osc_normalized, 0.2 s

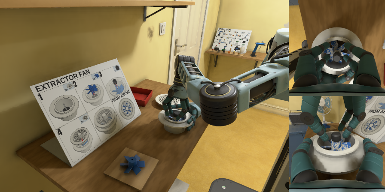R 404 223 43, 39 92 -11, 92 -39 1, 112, tips 20 -68 130, 19 71 129, -19 70 130, -19 -70 129. L 410 255 79, 1 19 -98, 100 -7 0, 34, tips 18 25 131, 19 -25 131, -19 -26 131, -19 25 131. Base. Camera 162 936 520, 45 -77 -45, -85 -52 2

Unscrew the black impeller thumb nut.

[0.000, 0.000, 0.000, 0.000, 0.000, 0.000, -1.00, 0.000, 0.000, 0.000, 0.000, 0.000, 0.000, 0.000, 0.000, 0.000, 0.000, 0.000, 0.000, 0.046, -0.018, -0.001, 0.009, -0.006, -0.678, 0.39, 0.000, 0.000, 0.000, 0.000, 0.000, 0.000, 0.000, 0.000, 0.000, 0.000, 0.000, 0.000, 0.000, 0.000, 0.000]
